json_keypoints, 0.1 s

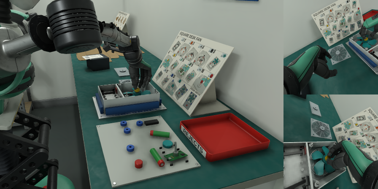R 540 -28 79, -1 0 -100, 65 76 -1, 8, tips 15 36 124, 21 59 125, 4 58 125, -13 59 122, -27 61 109. L 465 244 170, -3 -29 -96, -99 10 0, 29, tips 15 -16 125, 15 -77 125, 6 -44 74, -10 -40 66, -21 -39 60. Base. Camera 288 -856 433, 29 86 -42, 95 -31 2
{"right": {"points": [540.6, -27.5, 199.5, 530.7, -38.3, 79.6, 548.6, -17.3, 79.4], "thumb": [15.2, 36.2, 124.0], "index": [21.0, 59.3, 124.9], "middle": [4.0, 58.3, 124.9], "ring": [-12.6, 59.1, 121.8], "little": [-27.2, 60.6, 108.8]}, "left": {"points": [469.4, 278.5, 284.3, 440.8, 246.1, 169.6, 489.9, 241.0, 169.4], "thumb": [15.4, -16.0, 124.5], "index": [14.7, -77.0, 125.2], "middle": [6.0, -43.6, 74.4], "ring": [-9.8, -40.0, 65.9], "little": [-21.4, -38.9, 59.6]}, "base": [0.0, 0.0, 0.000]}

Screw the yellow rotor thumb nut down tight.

{"right": {"points": [539.6, -28.1, 193.1, 532.1, -36.0, 73.1, 545.1, -20.8, 73.0], "thumb": [16.2, 48.2, 120.0], "index": [21.0, 53.2, 122.9], "middle": [4.1, 55.3, 123.9], "ring": [-12.6, 58.9, 121.8], "little": [-27.1, 60.4, 108.7]}, "left": {"points": [469.4, 278.5, 284.3, 440.7, 246.1, 169.6, 490.0, 241.0, 169.4], "thumb": [15.3, -16.2, 124.5], "index": [14.7, -76.1, 125.2], "middle": [5.8, -43.9, 74.0], "ring": [-9.9, -39.9, 65.6], "little": [-20.6, -38.9, 59.6]}}
